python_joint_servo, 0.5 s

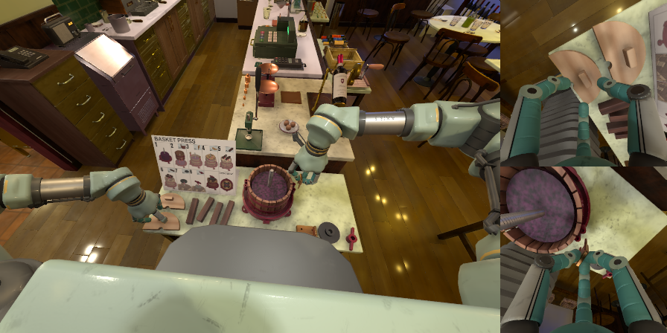R joints 90 35 -106 113 -123 89 -37, 440 -139 866, 0 1 -100, 0 -100 -1, 4, tips 0 -13 146, 6 5 145, -6 5 146. L joints 64 73 -107 119 -139 68 42, 310 383 726, 0 -1 -100, 100 8 0, 47, tips 0 32 147, 27 -16 146, -27 -16 146. Torso joints 364. Base. Head 5 54. Camera 98 9 1388, 58 5 -81, 9 -100 0
right.servo_j([1.570, 0.602, -1.854, 1.971, -2.139, 1.549, -0.646])
right.gripper.move(0.004)
right.move_thumb(0.000, -0.013, 0.146)
right.move_index(0.006, 0.005, 0.145)
right.move_middle(-0.006, 0.005, 0.146)
left.servo_j([1.122, 1.278, -1.875, 2.078, -2.431, 1.193, 0.726])
left.gripper.move(0.047)
left.move_thumb(0.000, 0.032, 0.147)
left.move_index(0.027, -0.016, 0.146)
left.move_middle(-0.027, -0.016, 0.146)
torso.move(0.364)
base.move(0.000, 0.000, 0.000)
head.move(0.095, 0.945)

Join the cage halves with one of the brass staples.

right.servo_j([1.560, 0.581, -1.853, 1.941, -2.140, 1.542, -0.649])
right.gripper.move(0.000)
right.move_thumb(0.000, 0.002, 0.138)
right.move_index(-0.008, -0.005, 0.134)
right.move_middle(0.009, -0.006, 0.134)
